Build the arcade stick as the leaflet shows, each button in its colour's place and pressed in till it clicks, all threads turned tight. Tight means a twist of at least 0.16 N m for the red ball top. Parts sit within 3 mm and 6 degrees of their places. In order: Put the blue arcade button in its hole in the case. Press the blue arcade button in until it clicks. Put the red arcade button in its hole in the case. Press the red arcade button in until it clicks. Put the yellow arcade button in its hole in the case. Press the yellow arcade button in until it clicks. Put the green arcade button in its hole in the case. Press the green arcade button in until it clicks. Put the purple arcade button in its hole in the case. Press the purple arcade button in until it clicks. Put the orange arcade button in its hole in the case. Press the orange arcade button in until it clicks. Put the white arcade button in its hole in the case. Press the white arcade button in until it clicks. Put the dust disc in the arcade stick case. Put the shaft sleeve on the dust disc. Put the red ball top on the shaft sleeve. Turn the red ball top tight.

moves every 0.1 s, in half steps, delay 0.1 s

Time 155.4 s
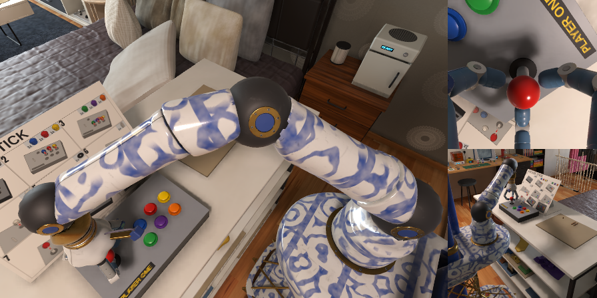C552 R442654285499600499472499404039t500472632i523513633m476514633e516565310

R500500500500394500500
R500500500500394500500
R500500498500394502500
R502500500500394502500
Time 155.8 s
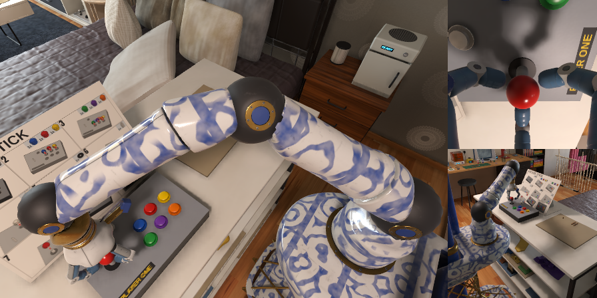C552 R442654285499600499547500412039t500472632i523513633m476514633e515568313

R502500500502392500500
R500498500502408500500t500505500i495497500m504497500
R500500500500436500500e498514514
R500500500500462500500m504498500
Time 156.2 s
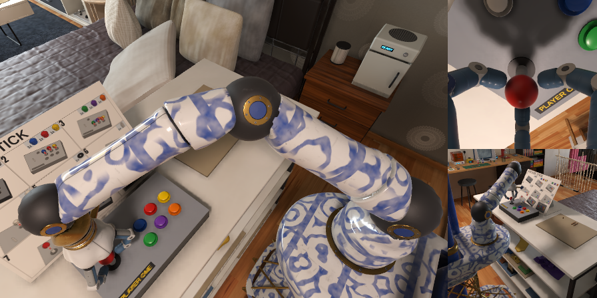C552 R442654285499600500593501463034t500475632i521512633m477513633e514570317

Rt500499500i499500499m501500499
Rt500501499i497498498m504499498
Rt500503498i494496496m507497496
Rm506497497
R500498500500508500500t500504498
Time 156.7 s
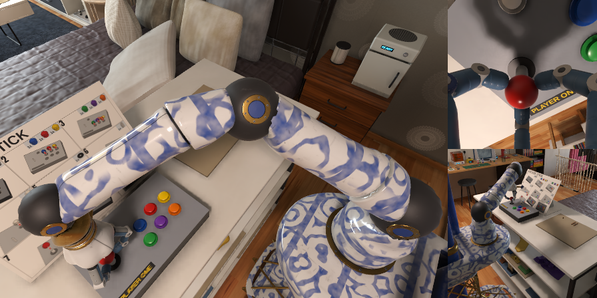C552 R442654285499600500596501473031t500476632i519511632m479512632e514572318

R500498500500522500500
R500498500500548500500t500503499
R500498500500580500500i495498498
R500498500500600500500
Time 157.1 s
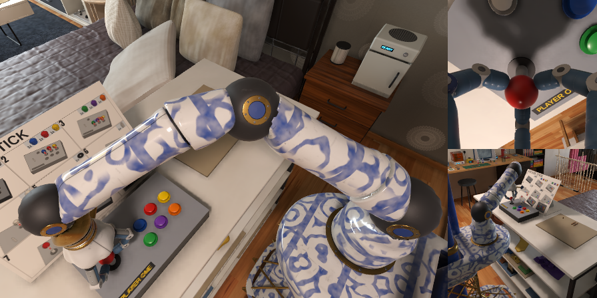C552 R442654285499600500590501457030t500476632i519510632m480512632e514571317

R500498500500606500500t500503499i494497497m505496498
R500498502500608500500
R502498502498608500500
R502500502498606500500e504490489
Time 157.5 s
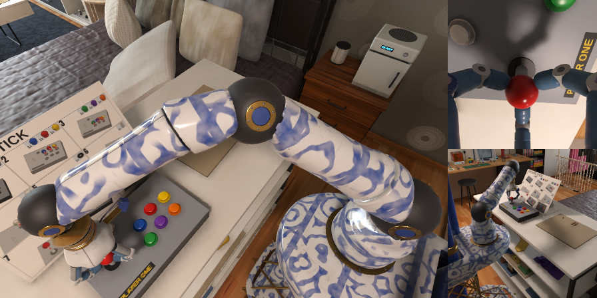C552 R442654285499600500537500407030t500476632i520510633m480512632e515568313

R500500502500608500500
R502500502500606500500
R502500502500608500500
R502500502500606500500
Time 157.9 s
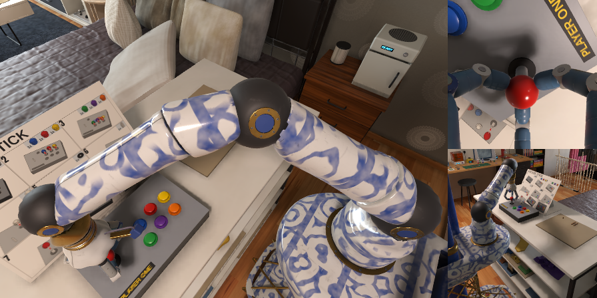C552 R442654284499600499461499408030t500477632i519511632m480512633e516565309

R502498502500606498500
R502498502498606500500
R502500502498606500500
R502500502500606500500
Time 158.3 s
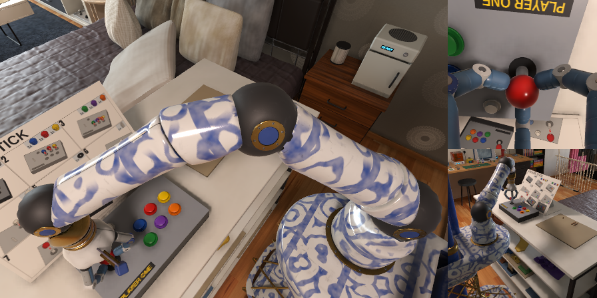C552 R441654284499600499407499462030t500477632i520511633m480512633e516563304

R502500502500606498500
R502500502500608500500
R502500502500608500500
R504498503500608500500i493499496m503495497e503494484
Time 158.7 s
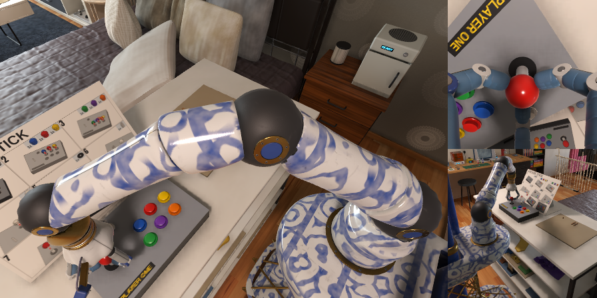C552 R441654285499600499407499538030t500477632i520510633m480512632e517562299

R504500501500606500500
R502500500500606500500
R502498500500606500500
R504500501500606500500
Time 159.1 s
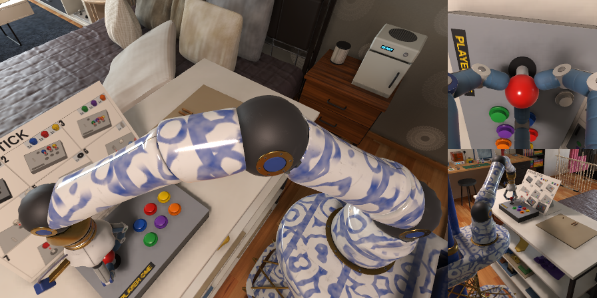C552 R441654285499600500452500588030t500476632i520511632m480511632e517561295

R504500501500606500500
R502498500500608500500
R502498500500608500500
R502498500500592500500t500502499i497499499m502498499
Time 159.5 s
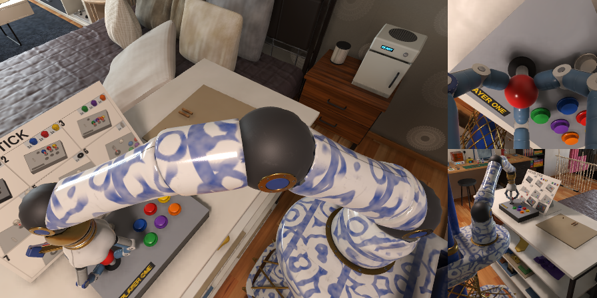C552 R441654285499600499537501593030t500476632i520511632m479511632e518561289

R502498500500566500500t500500499i501500500m501500500
R502498500500536500500t500499500m500501500
R502500500500514500500t500498500i501501500m499501500
R500500500500504500500t500498500i501502500m498501500
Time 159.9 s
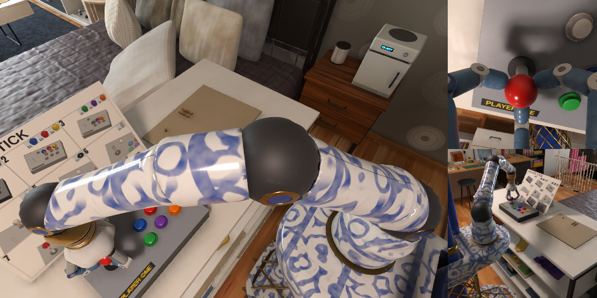C552 R442654285499600499576501565032t500475632i521511633m479511633e518561286

Rt500498500i502502500m497501500
hold
R502500500500492500500i502501500
R502500500500476500500i501501500m500501500
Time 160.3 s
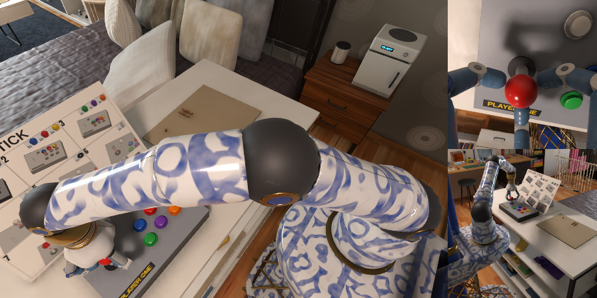C552 R442654285499600499578501562037t500473632i523513633m477513633e518561286

R500498500500450500500m500501500
R500498500500420500500
R500500502500402500500
R500500500500394500500
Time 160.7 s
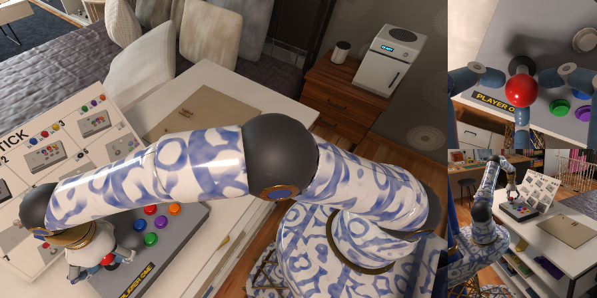C552 R442654285499600499553501585039t500472632i523513633m476514633e518561288

R500500500500394500500
R500498500500394500500
R500500500500392500500
R500500500500392502500
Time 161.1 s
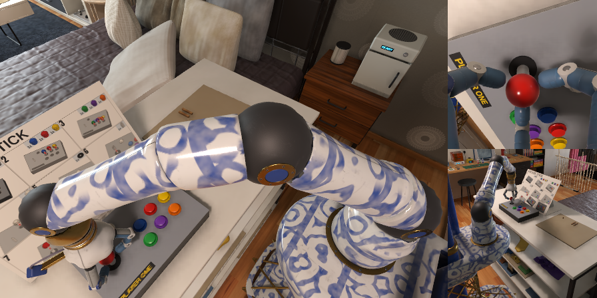C552 R442654285499600500478500598039t500472632i523514633m476514633e517561293

R500500502500394502500
R500498500500394500500
R502500500500394498500e495508530
R500500500500394500500
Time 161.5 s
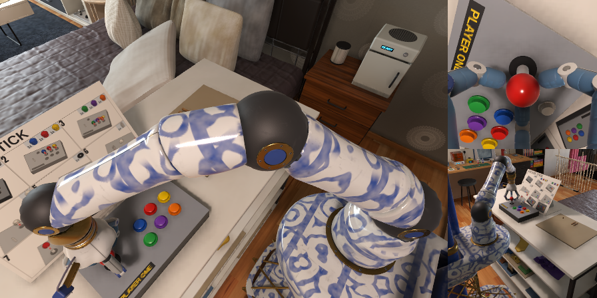C552 R442654285499600500416499554039t500472632i523514633m476514633e517561298

R500500502500394500500
R500500500500394500500
R500500500500392500500
R500500500500394500500
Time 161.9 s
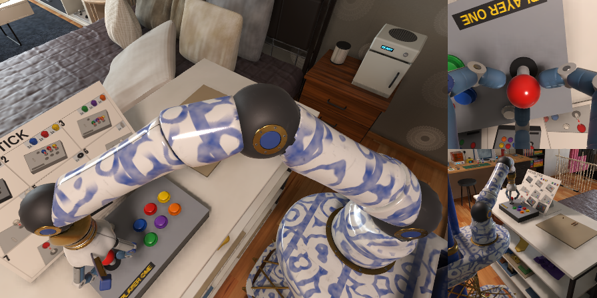C552 R442654285499600500402499479039t500472632i523514633m476514633e516563303

R500500500500394500500
R500498500500394500500
R502498500500394500500
R502500500500396500500
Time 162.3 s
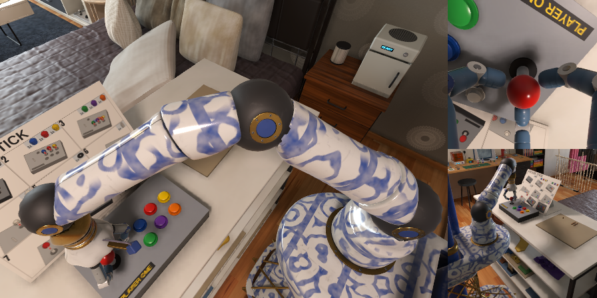C552 R442654285499600499446499416039t500472632i523514633m476514633e516565308

R500500500500394500500
R500500500502392500500e496516524
R500500500500394502500
R500500500500396502500
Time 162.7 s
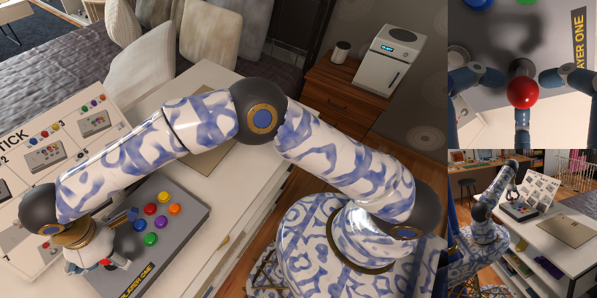C552 R442654285499600500521500402039t500472632i523514633m476514633e515568313

R500500500500394500500
R500500498502394500500
R500498500500408500500t500505500i496497500m504497500
R502498500500436500500
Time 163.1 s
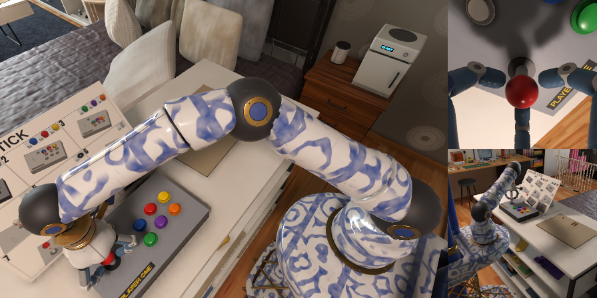C552 R442654285499600500583501444039t500472632i523514633m476514633e514570317

R500500500500464500500t500505500i495498500m505498500
R500500500500484500500t500499499i499500499m502500499
Rt500501498i497499497m504498497
Rt500503497i495497496m507496495
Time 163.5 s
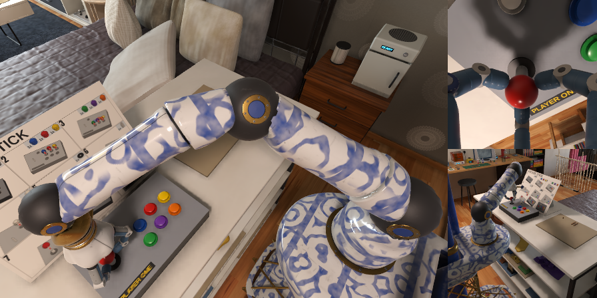C552 R442654285499600499596501474031t500476633i520511633m479512633e514572318

Rt500505498i494496497
R500498500500510500500t500506498i492495496m509495495
R500498500500524500500t500504499i495497498m506497497
R500498500500550500500i495497497
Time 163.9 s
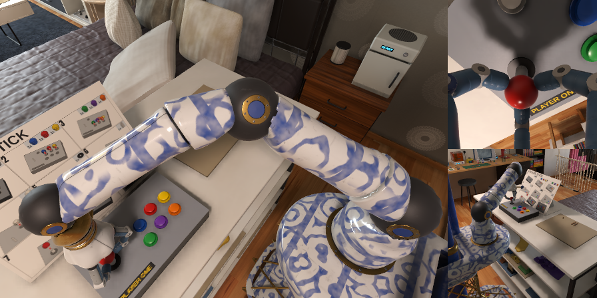C552 R442654285499600499596501471029t500476632i519510632m480511632e514572318

R500498500500582500500m506496497
R500498500500604500500t500504498i494497497m506495496
R500498500500612500500t500505498i492497496m507494496e502488486
R500498502500612500500t500506497i491496495m508494495
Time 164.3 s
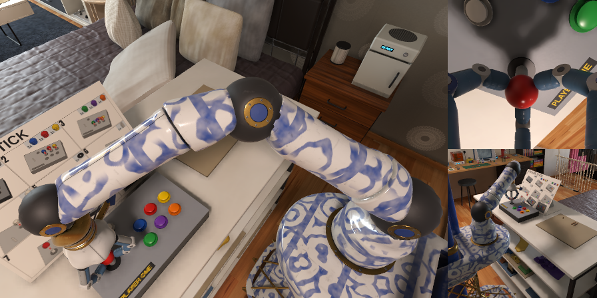C552 R442654285499600499568500427030t500476632i520510632m480512632e515569315

R502500502500612500500m509494495
R502498502500610500500m509493494
R500498502500612500500
R502498502498614500500
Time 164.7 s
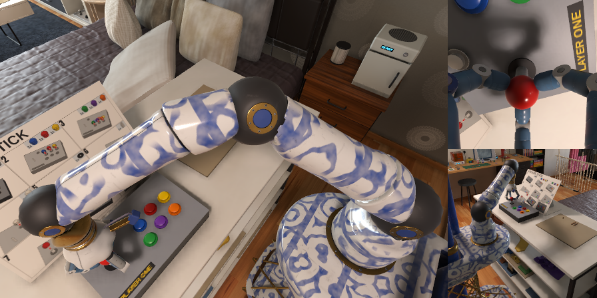C552 R442654284499600500494500400029t500477632i519511632m480512632e515566311

R502498502498614500500
R502498502500612500500
R502498502500612500500
R502498502500612500500
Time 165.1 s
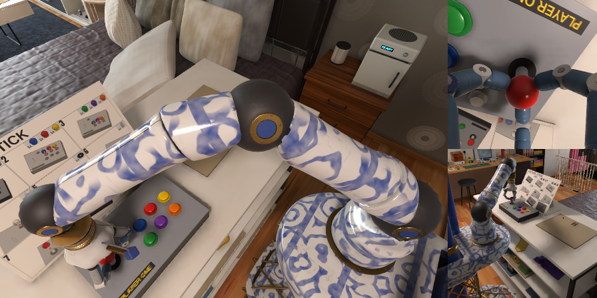C552 R442654284499600499423499436029t500477631i519511632m480512632e516564306

R502498502500612500500
R502498502500610500500
R502498502498612500500
R502498502498612500500e503496484
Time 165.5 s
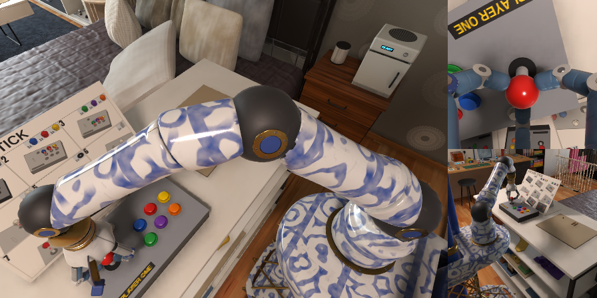C552 R441655284499600500400499502029t500477631i519511632m481512632e517562301

R504498503500612500500
R504498503500612500500
R502498500500610500500
R502498500500600500500
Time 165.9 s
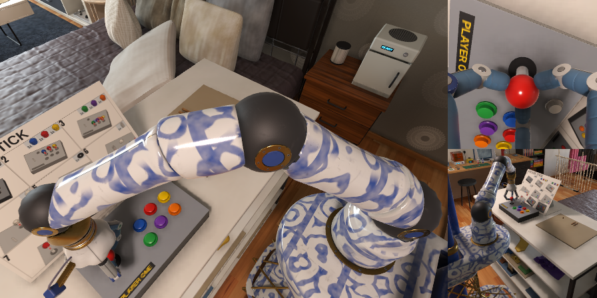C552 R441655285499600499440500580029t500477632i520510632m481512632e517561296

R502498500500576500500
R502498500500562500500
R502498500500556500500t500505497i491498495m505492495
R502498500500556500500t500506497i489498495m506491495
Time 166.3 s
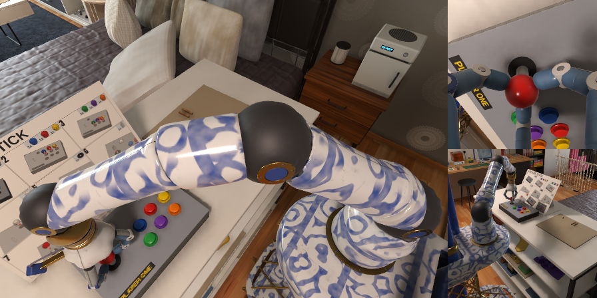C552 R441655285499600499496501600029t500477632i521509632m482512632e517561292

R502498500500556500500
R502498500500548500500i488499495
R500498500500532500500i488500495m505490495
R500500500500498500500
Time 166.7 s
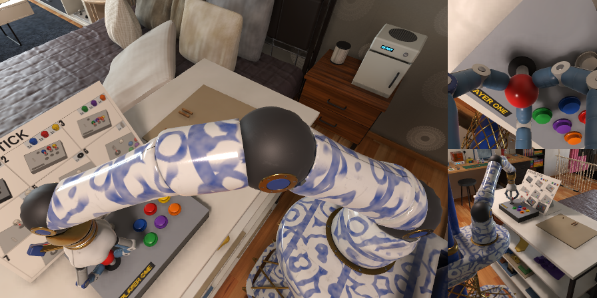C552 R442655285499600499533501594029t500477632i521507632m482512631e518561290

hold
Ri487502495m505490495
hold
R502498500
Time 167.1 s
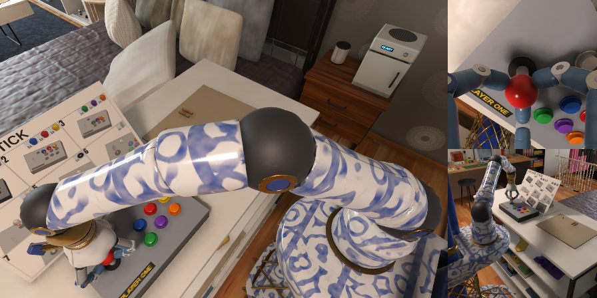C552 R441655285499600499532501595029t500477632i521508632m481512632e518561290

Rt500505497i490498495m506493496
Rt500502499i495500498m502496498
R502496500t500499500i500501500m500500501
Ri500501500m499500500
Rt500499500i501501500m499501500
Rt500498499i501502499m498501499
R500496500t500496500i502503499m496502499
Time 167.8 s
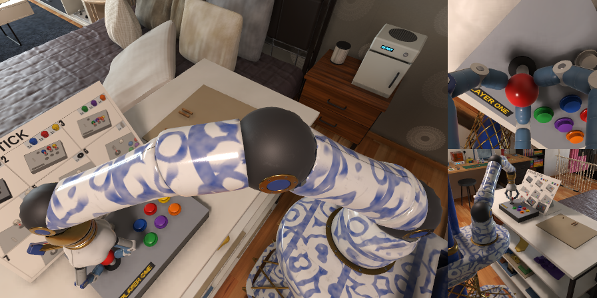C552 R442654285499600499532501595033t500475632i523508632m480513632e518561290

Rt500492502i508508503m491504503
Rt500490508i510509508m489506508
R500486500t500492506i508507507
R502466500t500497503i501502500m498501500
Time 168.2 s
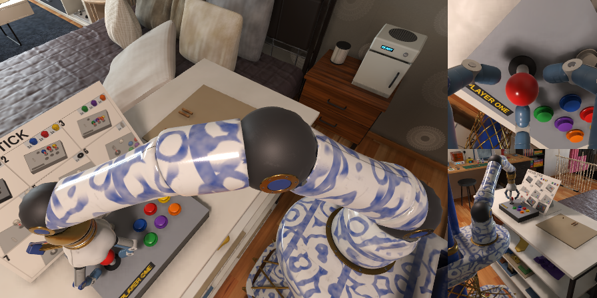C552 R442654285499600499533501595054t500465637i531517637m470518637e518561290

R510438502499500506500t500496503i501502502m498501502
R524418502500500512500t500498502i499500499m500499499
R544420504498500522500t500497503i503502504m496502504
R560442503499500530500t500500501i499500500m499500500
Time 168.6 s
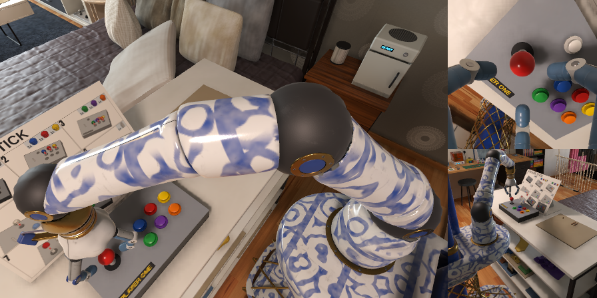C552 R445640285492600499532504595059t500461641i532518638m468518638e524553290

R572458505498500536500t500499502i503502504m497502504
R576464506497500538500t500501500i500500501m500500501
R576466506497500538500t500498502i503502504m497502504
R574468505498500536500t500499500i500500501m500500501
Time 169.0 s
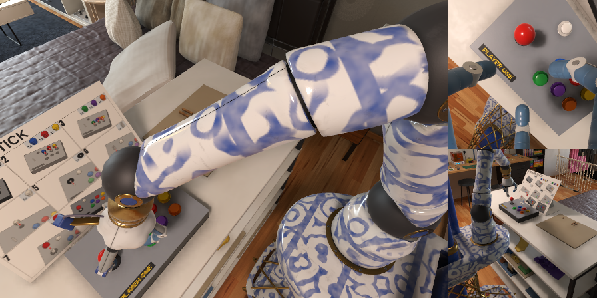C552 R459631286465594497530514594063t500461642i534520641m466520641e548534292

R566472506496500532500t500497503i503501503m498501503
R554476504497500526500
R534486502499500516500t500498502
Rm499500501
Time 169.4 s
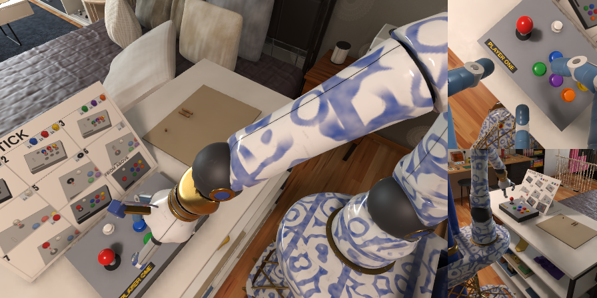C552 R471625287445583495526522594069t500458645i538521645m463521645e570526294

R502500500
hold
hold
hold
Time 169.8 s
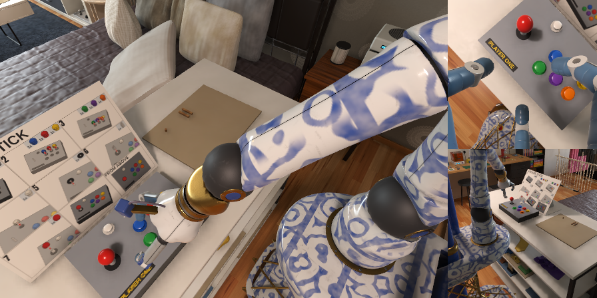C552 R472624287444583495526522594070t500457645i538521645m462521645e573526295

hold
hold
hold
hold
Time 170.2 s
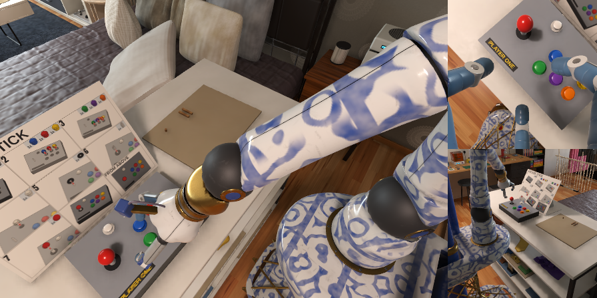C552 R472625287444583495526522594070t500457645i538521645m462521645e573526295

hold
hold
hold
hold
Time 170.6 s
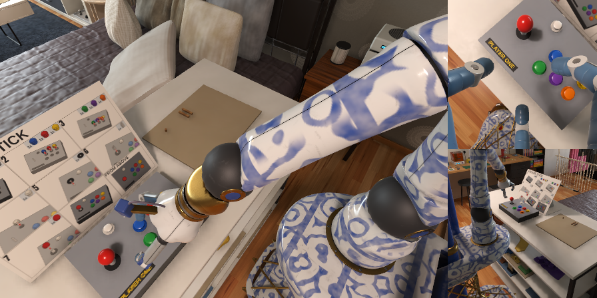C552 R472625287444583495526522594070t500457645i538521645m462521645e573526295

done
